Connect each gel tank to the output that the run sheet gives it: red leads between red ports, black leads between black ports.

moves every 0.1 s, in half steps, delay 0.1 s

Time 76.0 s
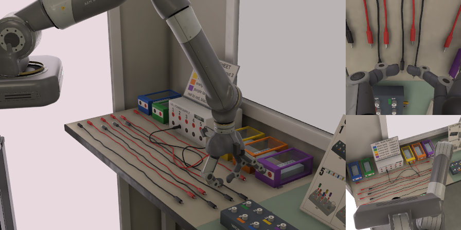C522 R535695595503600502583496556015t500479658i530624657m500517660r470625656e477545612

R500534500
R500530500
R500528500
R500524500
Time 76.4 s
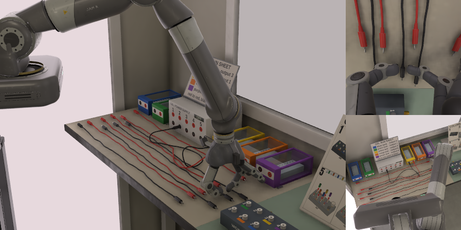C522 R535702595503600502583496556015t500479658i530624657m500517660r470625656e479551611

R500514500
R500504500
hold
Rt500500501
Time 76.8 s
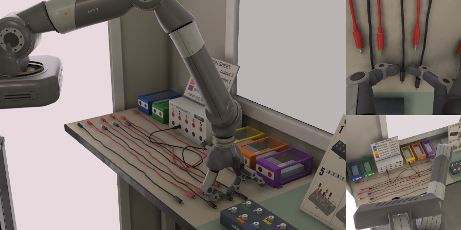C522 R535705595504600502583496556014t500480657i530624657m500517660r470625657e480554610

hold
hold
Rt500505500m500495500
hold
